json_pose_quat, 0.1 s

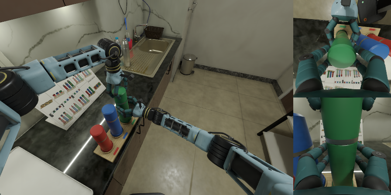R 565 122 1021, 42 91 0, 91 -42 -1, 60, tips 19 -38 131, 19 38 131, -19 38 131, -19 -38 131. L 567 126 1119, 0 0 -100, -94 35 0, 53, tips 19 34 131, 19 -35 131, -19 -34 131, -19 33 131. Base. Camera 134 -2 1544, 68 -2 -74, -3 -100 0
{"right": {"position": [0.565, 0.122, 1.021], "rotation": [0.381, -0.598, -0.380, -0.593], "gripper": 0.060, "thumb": [0.019, -0.038, 0.131], "index": [0.019, 0.038, 0.131], "middle": [-0.019, 0.038, 0.131], "ring": [-0.019, -0.038, 0.131]}, "left": {"position": [0.567, 0.126, 1.119], "rotation": [0.001, 0.569, -0.822, -0.002], "gripper": 0.053, "thumb": [0.019, 0.034, 0.131], "index": [0.019, -0.035, 0.131], "middle": [-0.019, -0.034, 0.131], "ring": [-0.019, 0.033, 0.131]}, "base": [0.000, 0.000, 0.000]}

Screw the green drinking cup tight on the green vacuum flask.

{"right": {"position": [0.565, 0.121, 1.021], "rotation": [0.382, -0.598, -0.380, -0.594], "gripper": 0.045, "thumb": [0.019, -0.014, 0.127], "index": [0.019, 0.000, 0.120], "middle": [-0.019, 0.001, 0.120], "ring": [-0.019, -0.002, 0.120]}, "left": {"position": [0.567, 0.126, 1.118], "rotation": [0.001, 0.473, -0.881, -0.002], "gripper": 0.038, "thumb": [0.018, 0.024, 0.129], "index": [0.019, -0.020, 0.128], "middle": [-0.019, -0.019, 0.128], "ring": [-0.019, 0.018, 0.128]}}
